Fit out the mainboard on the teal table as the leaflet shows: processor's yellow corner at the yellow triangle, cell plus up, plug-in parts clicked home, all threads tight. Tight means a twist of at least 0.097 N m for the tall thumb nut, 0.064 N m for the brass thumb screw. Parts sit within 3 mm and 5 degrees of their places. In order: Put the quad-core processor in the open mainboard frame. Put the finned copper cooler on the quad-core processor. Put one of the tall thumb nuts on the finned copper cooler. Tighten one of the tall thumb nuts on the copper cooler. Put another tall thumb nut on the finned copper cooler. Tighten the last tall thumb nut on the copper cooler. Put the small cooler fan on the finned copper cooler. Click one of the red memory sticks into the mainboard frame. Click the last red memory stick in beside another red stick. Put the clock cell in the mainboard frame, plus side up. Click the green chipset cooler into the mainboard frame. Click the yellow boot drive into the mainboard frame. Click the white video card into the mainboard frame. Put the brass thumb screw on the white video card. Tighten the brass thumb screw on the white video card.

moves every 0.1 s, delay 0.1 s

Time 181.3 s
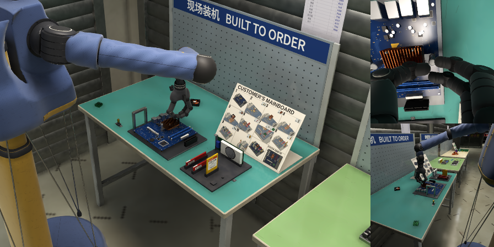C533 R496809750500600500584500555000t500485660i515513662m485503657e516689650

R500499501500486499500t500502499i500498499
R501499502500475500500t500499500i500501500m500501500
R501499502500465500500t500497500i500502500m500502500
R500499503501458500500t500496500i500504500m500504500e501493504
R499499503501454499500t500495500i500505500m500505500
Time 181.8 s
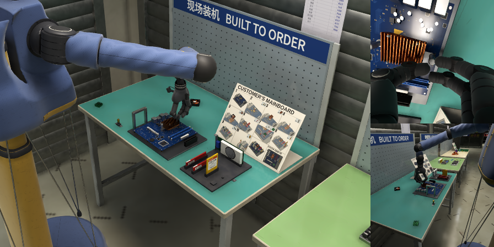C533 R497810750500600500553500585003t500484660i515514661m485504657e517688651

R499498503500452499500m500511502
R498498503500451499500t500499499i500502499m500510502e501492507
R498498503500451500500i500500499m500508502
R497499503500452500500
R497498503500452500500m500502501e501491506
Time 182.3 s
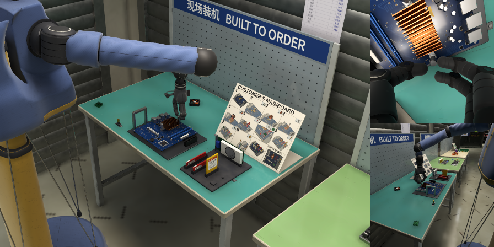C533 R497810752499600500467500594014t500480659i515518661m485516659e517683654

R497498502500451499500
R496498502501450499500
R495499502501450500500e500493507
R495499501500449500500e501490506
R495498500500450499500e500491508
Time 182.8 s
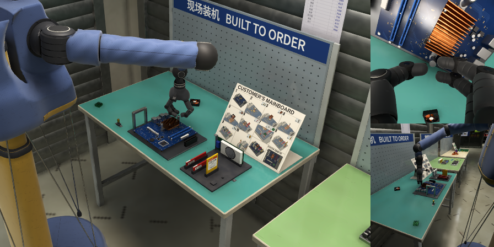C533 R495810753499600500405499531015t500480659i515518661m485517660e518679657

R495498500500450499500e500492506
R495498500501449500500e500490506
R495500497500450500500e501490502
R496498497501450499500e500492503
R497497497501449499500e500491503
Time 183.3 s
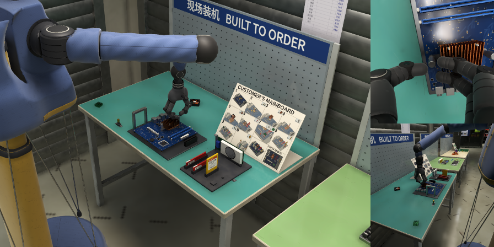C533 R493810753500600500419500441015t500480659i515518661m485517660e518673661

R497498497500449500500
R497499497500451500500
R498498497501451499500e500489502
R498499496501452499500
R499498497500452500500
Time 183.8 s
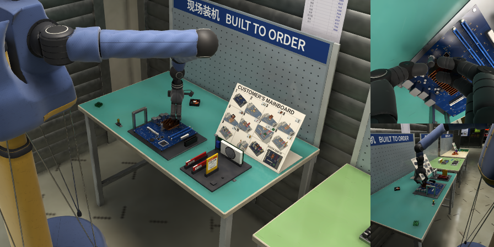C533 R493810751500600500499500400015t500481659i515518661m485517660e518667662

R500498497500452500500
R501498498500451500500e499489506
R501498498500452499500
R501498498501452499500e499487505
R501498497501452500500
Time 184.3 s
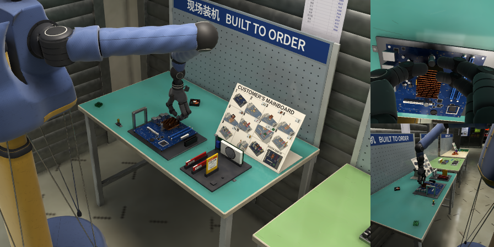C533 R494810750501600500577499437015t500481659i515518661m485517660e518661665

R501499499500458500500e501503496
R501499499500466500500
R501499499500481500500
R499499500500493500500
hold
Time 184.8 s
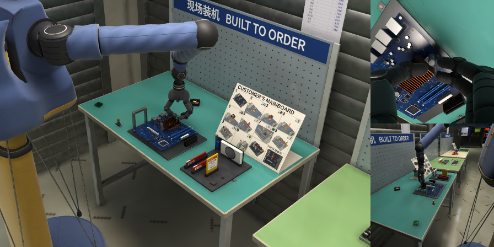C533 R495810749500600500600500490015t500481659i515518661m485517660e518659665

hold
R499498500500503499500t500504500i500496499m500497500
R499497500500504499500t500505500i500494499m500495500
Rt500505500
Rt500504500i500495500m500495500
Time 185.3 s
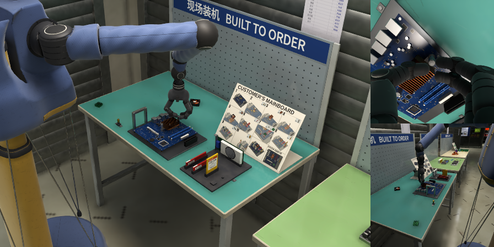C533 R495809749500600500599500487008t500484659i515514660m485514660e518659665

Rt500499499i500500501m500495500
Rt500498499m500495500
R499500500500501500500t500501499i500499499m500500499
R498499500500504500500t500504499i500497499m500500499
R497498500500515500500t500506498i500495498m500499499
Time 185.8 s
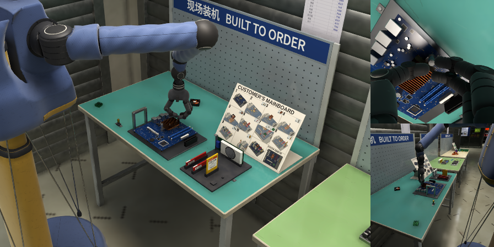C533 R495810749500600500599500486005t500484658i515513660m485509659e518659665

R497498500500528500500t500507496i500494497m500497498
R496499501500540500500t500506496
R496499501499547500500t500507496i500493496m500497499
R497498502499548500500
R497498502500549500500m500499500e500513497
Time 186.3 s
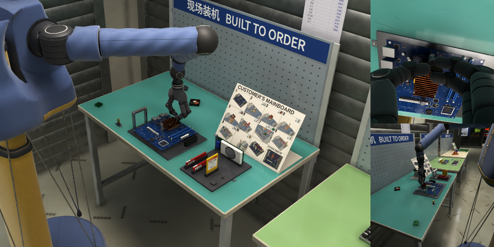C533 R493809750500600499571499429003t500485659i515513661m485506658e518664663

R498499503500549500500
R499499503500549500500
R500498503500549500500e500510497
R501498502500550500500
R501499502499550500500
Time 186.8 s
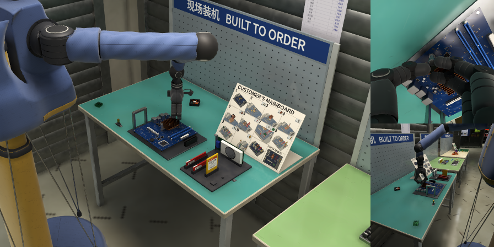C533 R492809752500600500488500401002t500485659i515513661m485506658e518670661

R502499502499550500500
R502498501500549500500e500510494
R503498501500550500500
R503499500500549501500
R503498499500549500500e499511495
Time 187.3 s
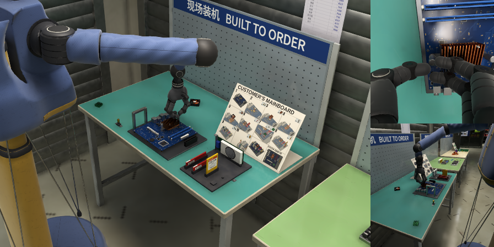C533 R493809754500600500413499450002t500486659i515514661m485506658e518676660

R503498498499549500500
R503499498499549500500e499510496
R502499497500549500500
R502498497500549500500e500508491
R502498496500549500500
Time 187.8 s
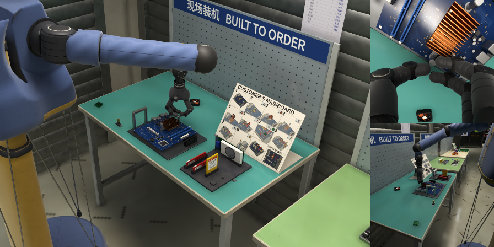C533 R495809754500600500408499538002t500486659i515514661m485506658e517681657

R501498496499549500500
R501498496499549501500e499509493
R500499497500549501500e499508493
R500498497500550500500
R499498497500549500500
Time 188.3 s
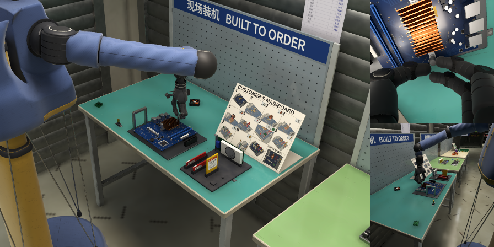C533 R497809752499600501474499597001t500486659i515515661m485506658e517685653

R499498497500549500500t500505497i500490495m500499500e499507493
R498498497500550500500
R498498497499550500500
R497498497499546501500
R497499498500538501500e499505496
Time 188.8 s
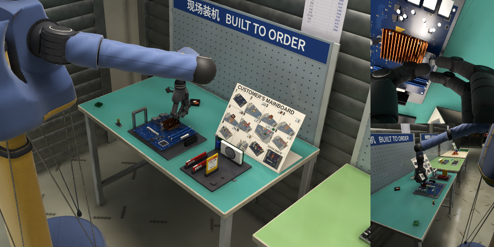C533 R496809750500600500561500579001t500486659i515514661m485505658e516690650

R498499499500527500500
R499498500500514499500
hold
hold
R499499500500500500500
hold
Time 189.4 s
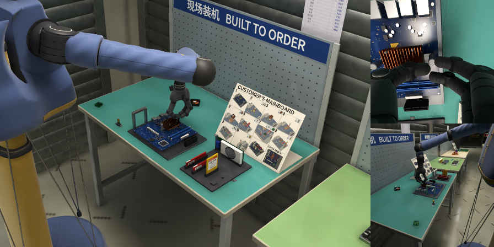C533 R496809750501600500583499555001t500485659i515513661m485505658e516692649

hold
hold
R499499501500493500500i500493496
R500499501500486500500t500503498i500497498
R500499502500475500500t500499500i500501500
